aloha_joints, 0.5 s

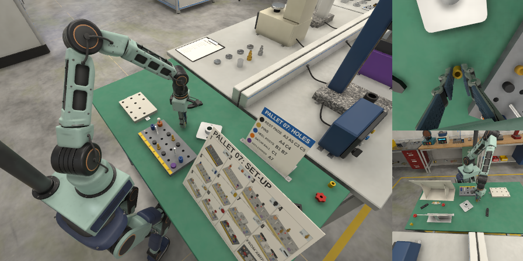R joints -20 37 -44 109 35 48 33, 482 -111 886, 0 0 -100, -96 -27 0, 19. Torso joints 335. Base. Camera -94 -503 1655, 56 31 -77, 47 -88 -2
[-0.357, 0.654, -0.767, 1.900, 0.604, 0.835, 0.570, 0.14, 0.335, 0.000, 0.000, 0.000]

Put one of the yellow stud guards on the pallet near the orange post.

[-0.436, 0.542, -0.840, 1.916, 0.508, 0.908, 0.632, 0.00, 0.335, 0.000, 0.000, 0.000]
